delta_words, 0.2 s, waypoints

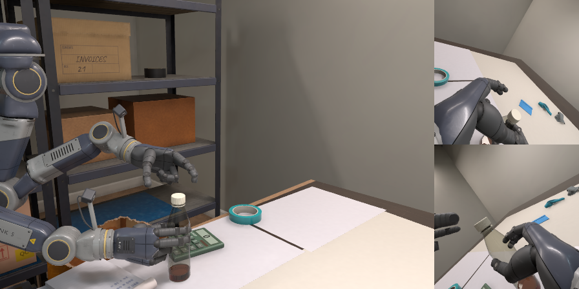R -90 385 746, 71 21 67, 70 -22 -68, 39, tips 28 24 123, 24 80 126, 6 76 125, -10 43 56, -22 42 51. L -104 272 786, 37 39 -84, -91 0 -41, 93, tips 15 7 124, 23 -100 125, 6 -102 125, -10 -40 66, -21 -39 59. Camera 499, 0 24 97, 100 0 0

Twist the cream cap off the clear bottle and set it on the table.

R left 2 down 14 away 1 tipleft 2 close 14t495548474i497468491m499472490r500500500l501500500 L right 8 up 2 near 8 tipaway 16 cw 26 tipleft 3 close 41t500480500i500522500m500521500r500500500l500500500
